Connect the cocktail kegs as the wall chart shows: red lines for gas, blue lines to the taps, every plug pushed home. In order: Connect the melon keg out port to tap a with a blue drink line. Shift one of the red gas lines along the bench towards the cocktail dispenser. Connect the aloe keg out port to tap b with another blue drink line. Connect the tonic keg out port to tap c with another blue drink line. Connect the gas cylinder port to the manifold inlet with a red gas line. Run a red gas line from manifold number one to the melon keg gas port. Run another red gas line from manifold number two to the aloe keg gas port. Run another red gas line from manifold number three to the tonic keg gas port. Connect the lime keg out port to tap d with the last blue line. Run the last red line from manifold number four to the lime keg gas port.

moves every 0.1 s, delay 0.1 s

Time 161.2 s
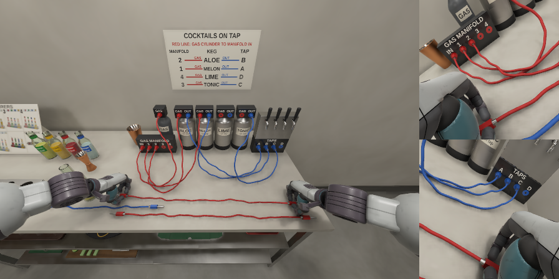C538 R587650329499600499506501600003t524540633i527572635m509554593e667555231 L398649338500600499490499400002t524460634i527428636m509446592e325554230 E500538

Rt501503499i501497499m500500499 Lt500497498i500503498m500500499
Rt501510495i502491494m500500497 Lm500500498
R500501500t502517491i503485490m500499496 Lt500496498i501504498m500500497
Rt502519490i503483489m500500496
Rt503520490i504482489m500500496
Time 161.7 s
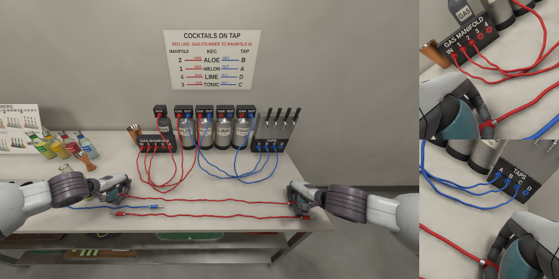C538 R587650330499600499506501600001t524541633i527571635m509554590e667555231 L398650338500600499490499400001t524459633i527428635m509446590e325554230 E500538

Rm500500496 Lt501496499i501505498m500500499
Rm500500496
Rm500500496 Lt501494499m500500498
R498495500 L501495500t501494498i501506497
R495484500m500500496 L504485500
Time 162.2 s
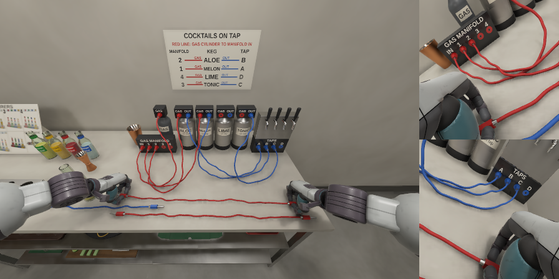C538 R587650329499600499506501600001t524541633i527571636m509554583e667555231 L398649338500600499490499400001t524459633i527429635m509446588e325554230 E500538

R492472501500499500500 L506475498500501500500t501493497i501508496m500500498
R489464501500498499500 L507468495500502500500
R485457504499495499500m500501498 L507463492500504501500t501491497i502509496
R481452508499490499500 L509460490499509501500
R478452517498484499500 L511462492498514502500t501490496i502510495m500500499
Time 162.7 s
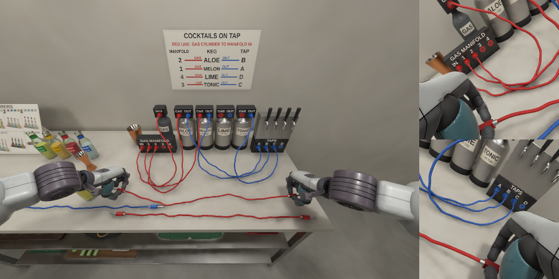C538 R581632330500600499501501600001t524541633i527571636m509555579e668552231 L401634336499600499486499401001t525458633i528429636m509446586e324550227 E500538

R475456526497478498500e495502529 L514467498498520503500
R472460535497474498500e491507541 L516473505497524504500t501490495i501511493m500500499
R469462542497471498500 L517477511497526504500
R468465545497470498500 L519479515497527504500t501488495i502512493m500499499
R468467546497471497500 L519479516497527504500e506512533
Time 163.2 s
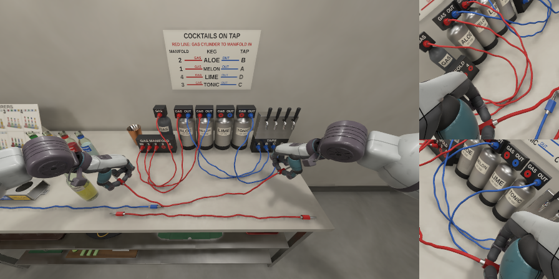C538 R567611346506600496459506591001t524541633i527571636m509555578e664554247 L408619336491600498450493414000t524458633i527429636m509446585e324549229 E500538

R468468546497471497500 L520479516497527504500t502487494i503513492m500500498
R467470547497470498500 L520479517497527504500
R468472547498471498500 L520482518497526504500
R470475548498471498500 L519483519498526504500t501486493i502515491m500500499
R474481547498472497500e457496558 L518488521497525504500
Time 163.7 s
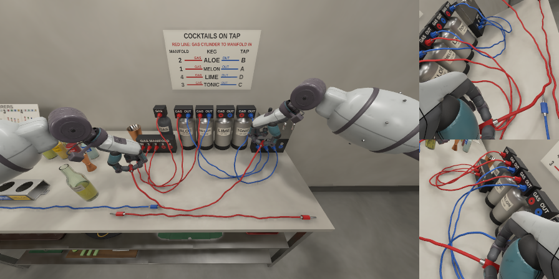C538 R551595370513599496419513557001t524542633i527571636m509555578e649559280 L418608345482598500416485448000t525458633i528429636m509445583e329556248 E500538

R477486545498474497500e456494553 L516494523497524504500
R481490542498476497500e457494546 L514504529498522504500t502484492i504516490m500499499e522511545
R485494538498478498500 L512516536498520503500e524512544
R489497532499482498500 L510527542499516503500
R493500524499487498500 L507536544499511502500t502483491i504518489m500500499
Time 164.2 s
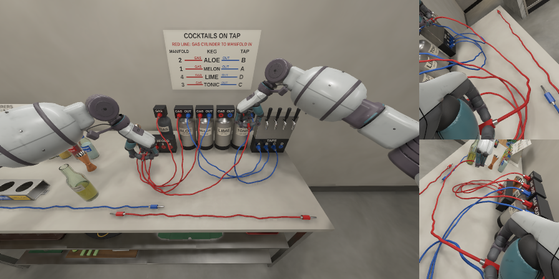C538 R541589392518598499403518515001t524542633i527571636m509555578e626556306 L425610360477597505404478486001t525458633i527429636m509444581e339562271 E500538

R496501516500492499500 L504538542500507502500
R499501512500495499500 L502536538500505502500
R499502509500496499500 L501533534501504501500t502481490i504519488m500500499
R499501508501497499500 L501529532
R499503508501498499500 L500526529501501501500e518508517
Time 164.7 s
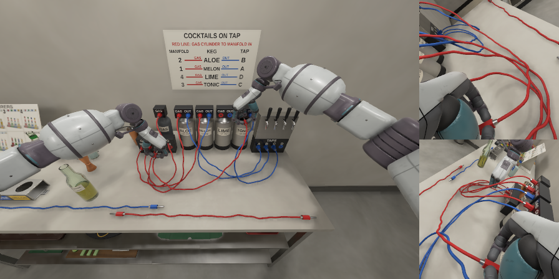C538 R539589400520598500402520502001t524542633i527571636m509555578e616556314 L427628381476597506403476498001t525458633i527429636m509444580e352572288 E500538

R500503508500498500500 L500523526501501501500e516506516
R500503507 L499518523
R501504507500499500500 L499516519
R500501506 L500509516
R500501505 L500507512501501501500
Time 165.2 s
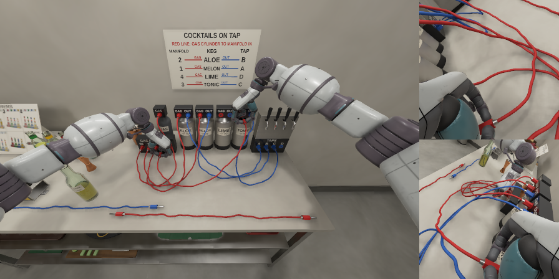C538 R539591404520598501402520500001t524542633i527571636m509555578e613556316 L427638393475597507403475499001t525458633i527429636m509445580e361576296 E500538

R499502503 L500505508
R500501502
hold
R500500500
hold
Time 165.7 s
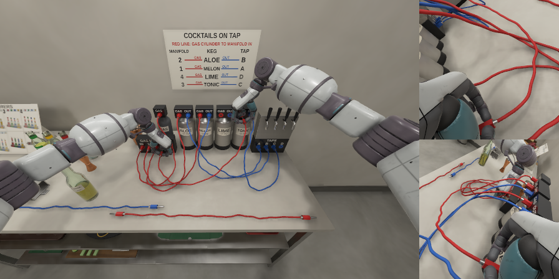C538 R539591405520598501402520500001t524542633i527571636m509555578e611556317 L427640396475596508403475499001t525458633i527429636m509445580e364577298 E500538

hold
R500499504 L499503505500498500500
R499497507500501500500 L498504509500497500500
R499498508 L499503510
R500499507 L500501508
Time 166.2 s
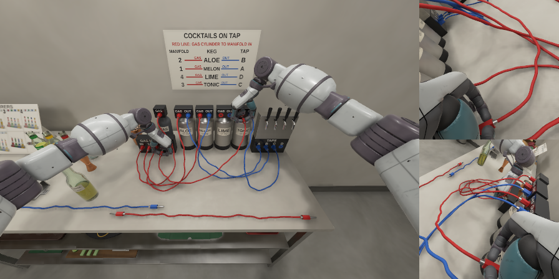C538 R539591407520598501402520501001t524542633i527571636m509555578e610556318 L426641399475596507403475497001t525458633i527429636m509445580e365578299 E500538

R500500506501500500500 L500500506
R500498505502500500500 L500499505501500500500
R499497503503500500500 L500497504
R499496502503499500500 L501495502
R499495502503499500500 L501494502
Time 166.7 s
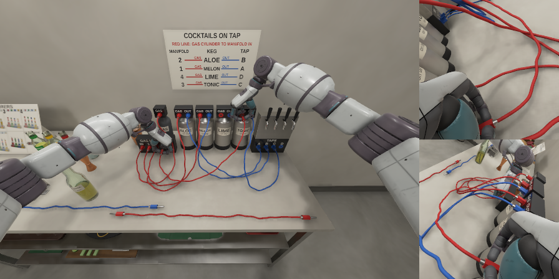C538 R538590409520598504402520501001t524542634i527571636m509555578e609555318 L426640401475596508403475497000t525458633i528429636m509445580e366578300 E500538

R500495503504499500500e502494500 L502494503
R500496504504499500500 L501495505501500500500
R500497505 L501497506
R500498504502500500500
hold
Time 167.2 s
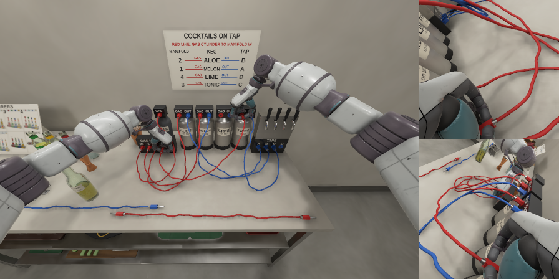C538 R538589411520598508402520501001t525541634i527571636m509555578e610554318 L427639403475596508403475497001t525458634i528429636m509445580e367577302 E500538

R500499502 Lt502480489i503520488m500500499
hold
hold
hold
hold
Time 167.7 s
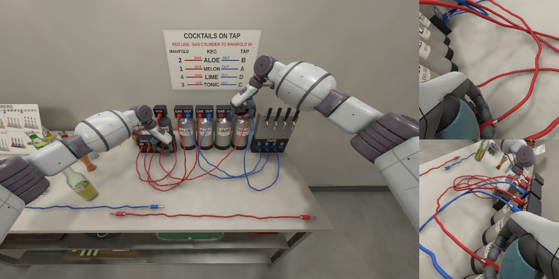C538 R538589412521597509402521501001t525541634i527570636m509555578e610554318 L427639403475596508403475496001t525458634i529429636m509445579e368577302 E500538

hold
R500499502508498500500 L501498503508503500500
R500499503516496500500 L502498504516505500500
R500498502520495500500 L501497503520506500500e478501479
R500497503521495500500 L501497505520506500500
R500498505520495500500 L500499506520506500500
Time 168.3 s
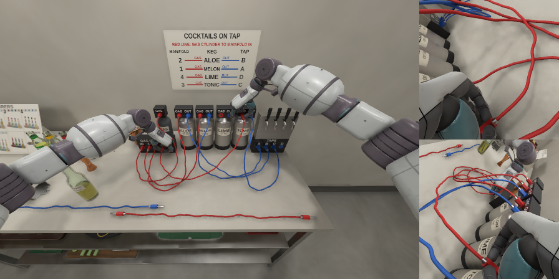C538 R538589413520593530402521501002t526541634i527571636m509555578e616556315 L427638405475592529403475497001t526458634i529429637m509445579e362578297 E500538

R501499506520495501500 L500499506521506500500
R501499507520496501500e521508482 L500499508521506500500
R501499509519496501500t498520488i504481488e518506484 L500499510519506499500
R501499511513497500500 L500499513513504499500
R501499514t498521488 L499500515
